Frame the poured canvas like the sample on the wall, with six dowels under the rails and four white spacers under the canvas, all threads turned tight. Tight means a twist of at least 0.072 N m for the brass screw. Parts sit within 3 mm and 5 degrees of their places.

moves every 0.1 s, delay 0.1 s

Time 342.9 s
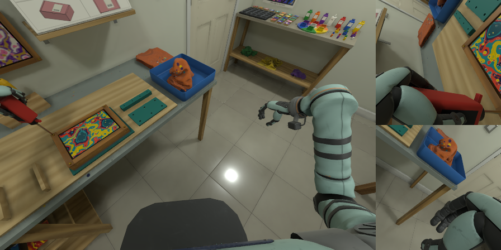C555 R575606332500600500459500591021t513523605i518557605m504556605e602610260 L357588330472596507462496408032t525485604i512439606m502442604e371579244

hold
Lt493465488
hold
hold
hold
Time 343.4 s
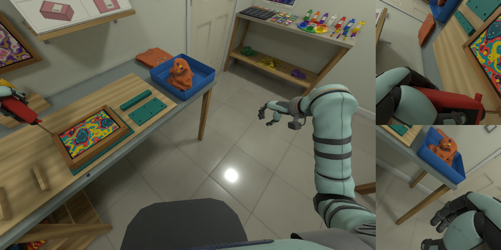C555 R575606332500600500459500591021t513523605i518557605m504556605e602610260 L357589330472596507463496407028t533482602i513438606m503443604e371579244

L498507499
hold
hold
L498503499500501500500
L498499499500500500500
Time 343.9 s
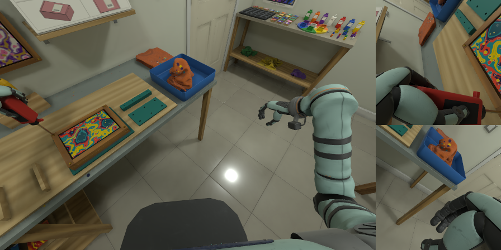C555 R575606332500600500459500591021t513523605i518557605m504556605e602610260 L357588330472596507463496407028t533482602i513438606m503443604e371579244

L498497500500497500500
L498496500500495501500
L500496499501493501500
L501495499501491500500
L501495500501490500500
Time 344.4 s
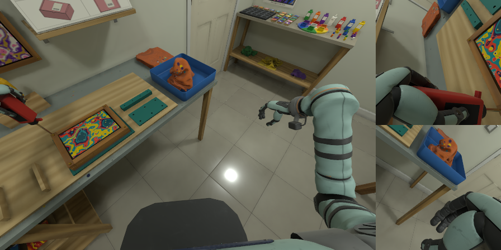C555 R575606332500600500459500591021t513523605i518557605m504556605e603610259 L357588330471596502478495403031t530484603i515438606m503442605e371577243

L501495500501490500500t489467489
L501494500500489500500
L502494500500489500500
L502495499501490500500t495466488m500509496
L501495499501492500500e501501503
